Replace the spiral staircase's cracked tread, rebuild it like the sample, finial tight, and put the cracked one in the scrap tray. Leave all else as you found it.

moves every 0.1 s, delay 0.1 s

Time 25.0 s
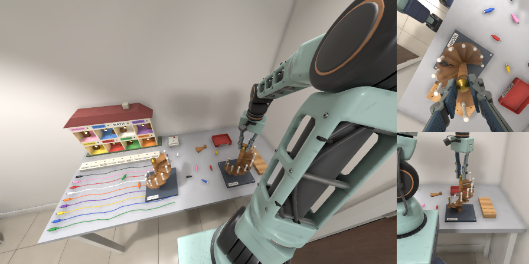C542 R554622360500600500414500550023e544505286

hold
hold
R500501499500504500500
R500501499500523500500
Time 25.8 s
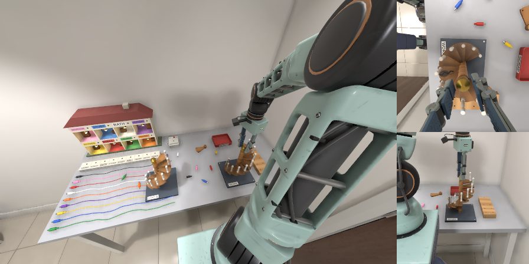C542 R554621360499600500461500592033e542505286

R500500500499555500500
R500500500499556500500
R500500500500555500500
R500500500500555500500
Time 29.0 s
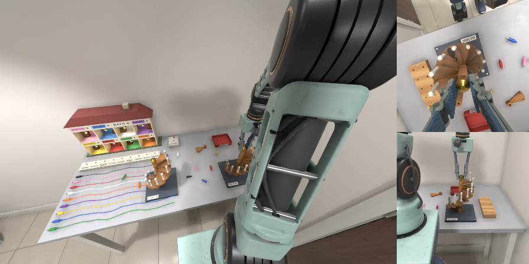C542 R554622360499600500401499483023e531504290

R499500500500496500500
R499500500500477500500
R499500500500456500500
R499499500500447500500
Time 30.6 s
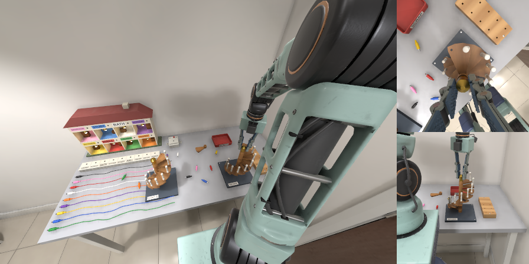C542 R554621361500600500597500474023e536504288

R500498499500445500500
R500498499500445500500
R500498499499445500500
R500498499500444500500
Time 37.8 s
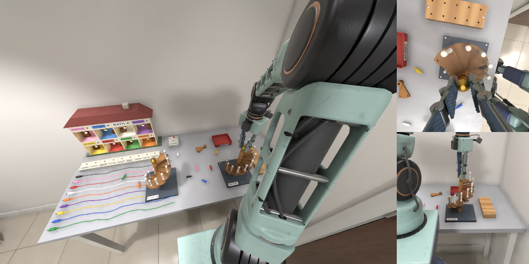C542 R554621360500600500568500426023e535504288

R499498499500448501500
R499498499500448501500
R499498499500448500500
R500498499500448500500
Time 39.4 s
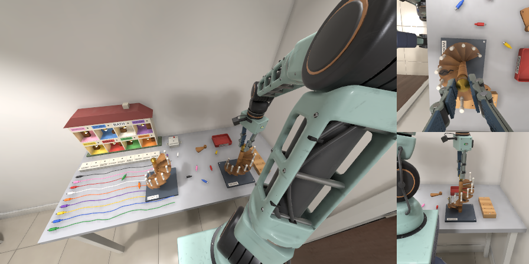C542 R554620361500600500445500584023e541504286

R500500499500495500500
hold
hold
R501491501500502500500
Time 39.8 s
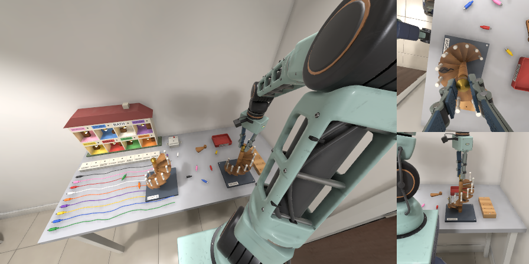C542 R554620360500600500438500578023e541504286

R501481502500505500500
R502472509500508500500
R504469517500511500500
R507478527500512500500e513506514
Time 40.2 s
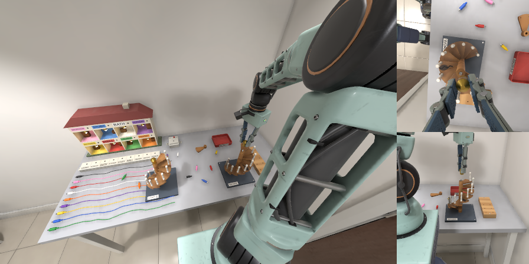C542 R555611363500600500445500583023e540504285

R509493535500512500500
R511513538500514500500
R510529537500515500500
R508539533501515500500
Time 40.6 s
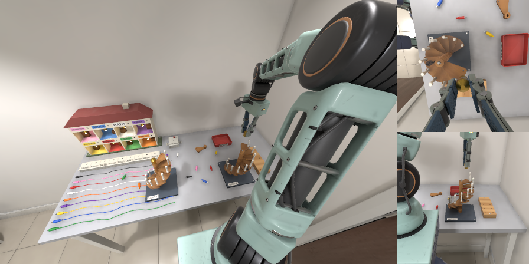C542 R558611378499600499463501593023e547508295

R507544527501515500500
R506547523501515500500
R505548520501515499500
R504549517501515499500
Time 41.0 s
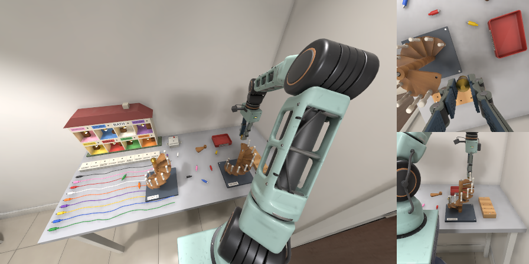C542 R561630389499600498485501599023e554519311

R504549515502515500500
R504550513502515500500
R503549511501514500500
R502546510500513499500
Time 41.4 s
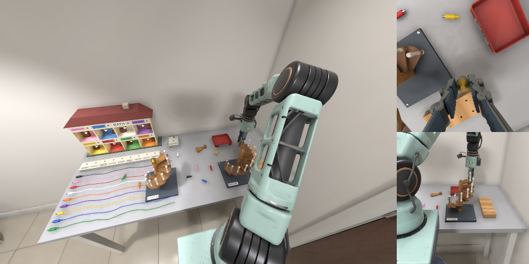C542 R563652396499600499507501600023e556530323

R502541508500512499500
R501531505501510500500
R501520503501506500500
R501509501501503500500
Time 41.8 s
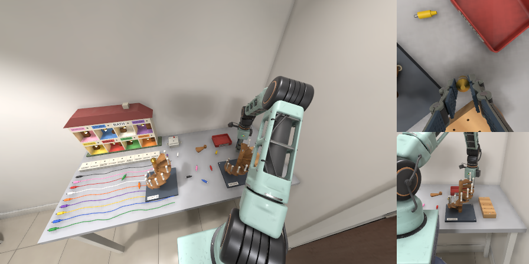C542 R564668399499600499524501597023e557540332

R500503500
hold
hold
R499504500500500499500
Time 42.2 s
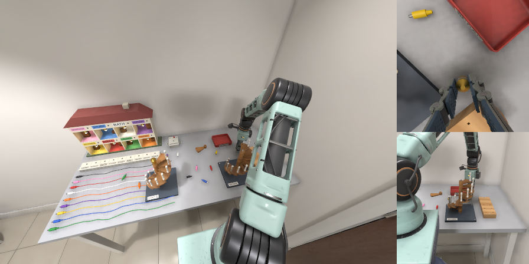C542 R564670399499600500525500597023e557542333

R499508500
R499509500
R500508500499500500500
R500505500
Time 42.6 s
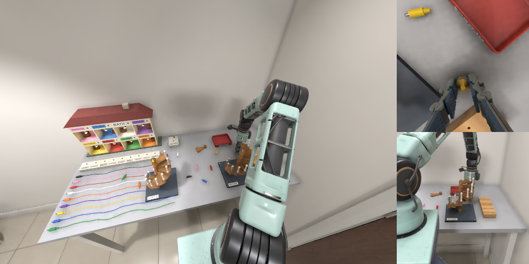C542 R563673399500600500525500597023e556543334

hold
hold
R499501500500500500516
R499499500
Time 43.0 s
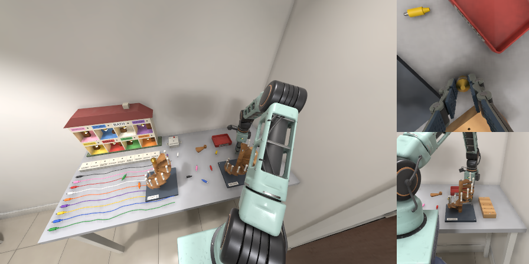C542 R563673399500600499525501597024e556544335

R500498500
hold
hold
hold
hold
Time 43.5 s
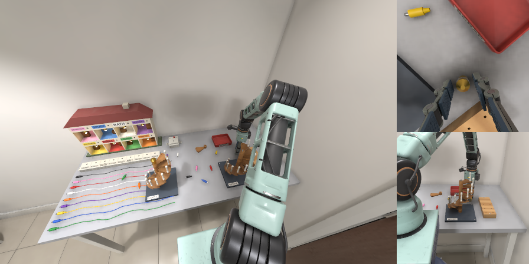C542 R563673399500600499525501597039e556544334

hold
R500491500
R500482500500501500500
R500476500500506500500
R500474499500512500500
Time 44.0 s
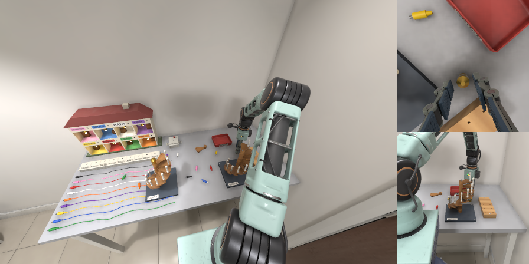C542 R563668399500600499527501596039e556541333

R499474498500516500500
R500474498500518500494
R500474497500518500500
R500474496500518500500
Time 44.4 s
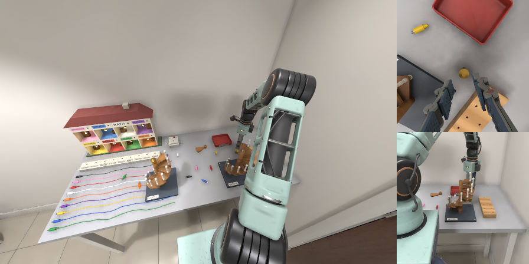C542 R563656398500600500550500587034e553535329

R500475494499518500500
R501475493500518500500
R501475492500518500500
R501475492500518500500
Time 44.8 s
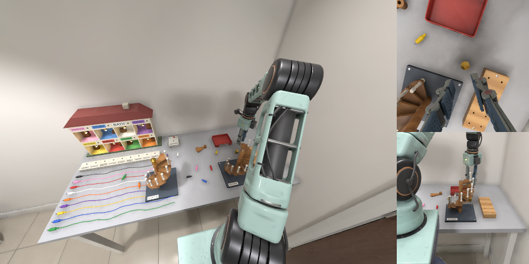C542 R564645395500600500571500570033e549528324

R500476491499518500500
R501477490499518501500
R501477489500517501500
R501477488500517500500
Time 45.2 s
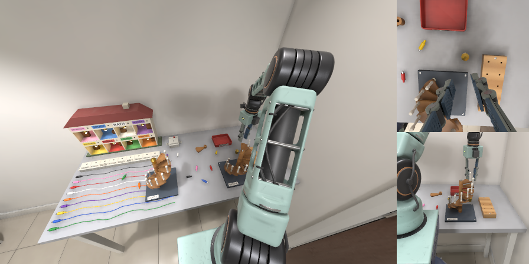C542 R564634392499600500588501548033e546522318

R500477487500518500500
R501477486500518500500
R502478485499518500500
R501479484499518500500
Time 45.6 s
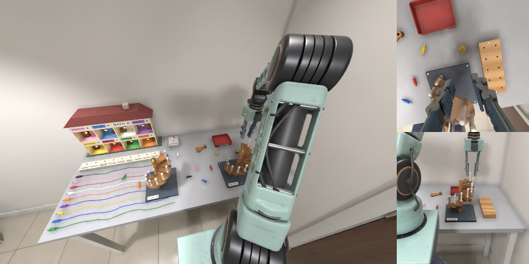C542 R564624386499600500597500523033e542516311

R501481483500518500500
R501481482500518500500
R501482481499518500500
R502485481499517500500
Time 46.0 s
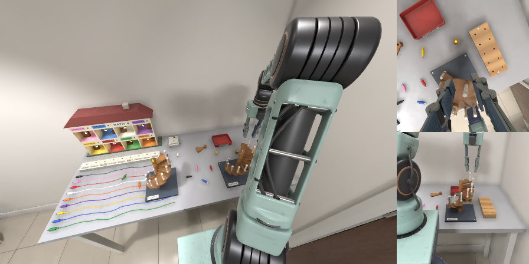C542 R565616378500600500600501496033e539510303

R502492482500515500500
R501498486500512500500
R500501493
R500501498499502500500
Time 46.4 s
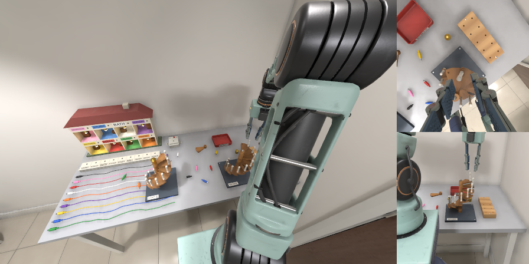C542 R566613371500600500597500476033e537507296

hold
hold
R500507503
R500513504
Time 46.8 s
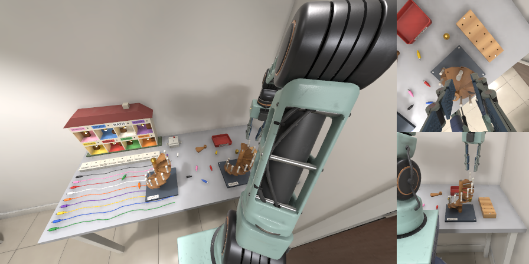C542 R566613371500600500597500475033e537507296

R500513504
R500509501
R500508500
R500507500
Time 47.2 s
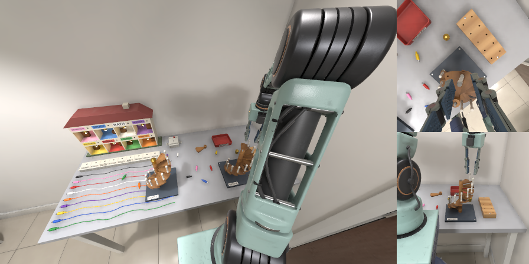C542 R566618372500600499597500475033e537508299

R500505500
hold
hold
R500500500500500500466
hold
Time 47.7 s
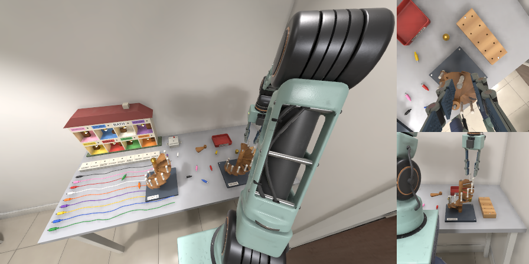C542 R566620372500600500597500475033e538509300

hold
hold
hold
hold
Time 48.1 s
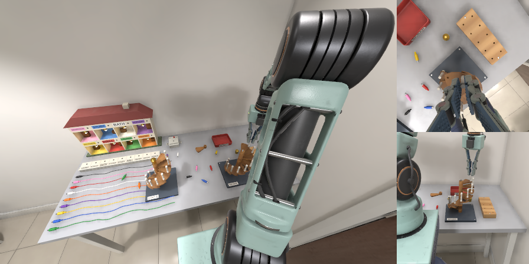C542 R566620372500600499597500475009e538509300

hold
hold
R500491500
R500482500
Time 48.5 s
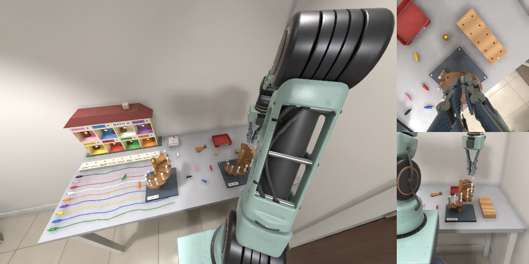C542 R566620372500600499597500475008e538509300

R501475500
R503475500501500500500
R508485500
R512500499
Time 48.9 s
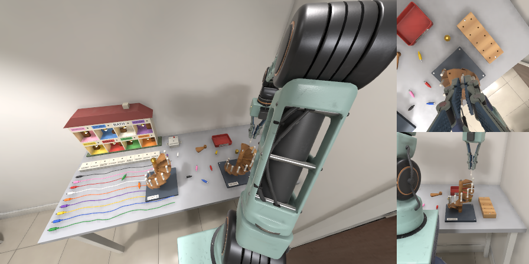C542 R566611372500600500597500475008e537507296

R516518499
R519531499501500500500
R521540498
R522545498502500499500
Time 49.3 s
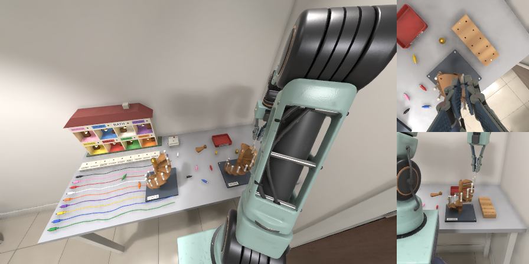C542 R573616372499600501597501475008e540509299

R522548498502500499500
R521547498502500499500
R521544498502500499500
R519539499502500499500
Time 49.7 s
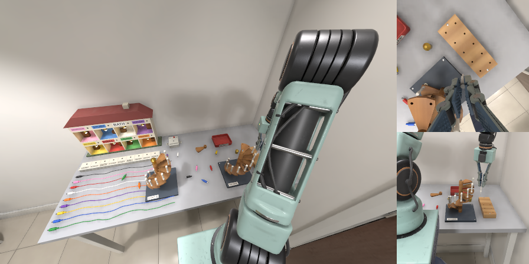C542 R582637371500600503597501475008e546515308

R515529499
R511519499
R505508499
hold
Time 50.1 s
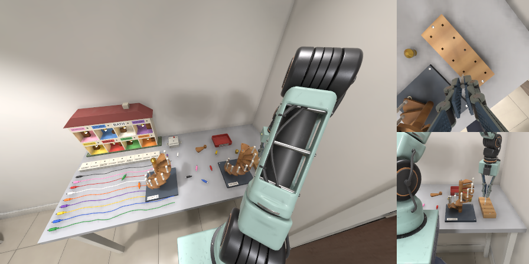C542 R589650371500600505597501475008e553520314

R500500500
R500500500
R500501500
R499507501
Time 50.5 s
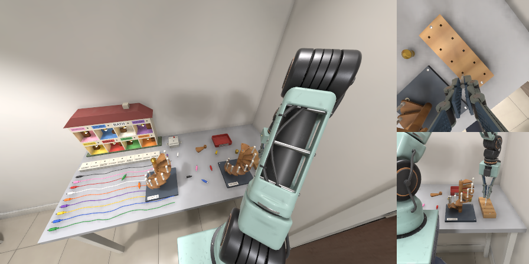C542 R589651371501600505597500475008e553521314

R499513502499500500500
R499514502
R500510500
R500504500
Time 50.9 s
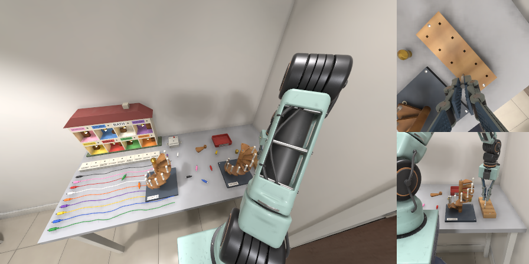C542 R589656371501600504597500475008e554523316

hold
R500501500
hold
hold
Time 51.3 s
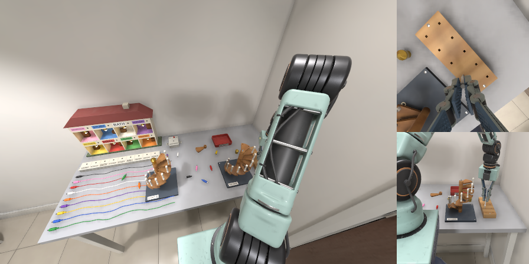C542 R589656371501600504597500475008e554524317

hold
R500504500
R500508500
R500510500
R500508500
